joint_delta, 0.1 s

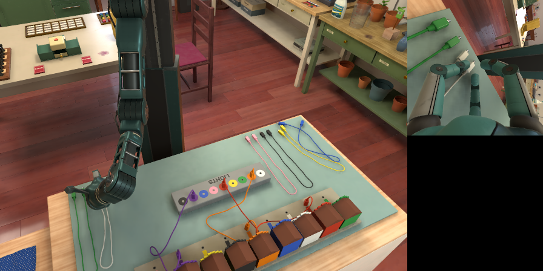R joints -2 31 57 -44 -98 -164, 423 -113 888, -73 -36 -58, -65 64 41, 25, tips 0 -20 152, 18 10 152, -18 11 153. Torso joints 736. Base. Camera 1017 253 1708, -72 -1 -70, -2 100 0

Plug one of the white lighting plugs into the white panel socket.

R498505465494515510499t500500500i500500500m500500500 B500500500
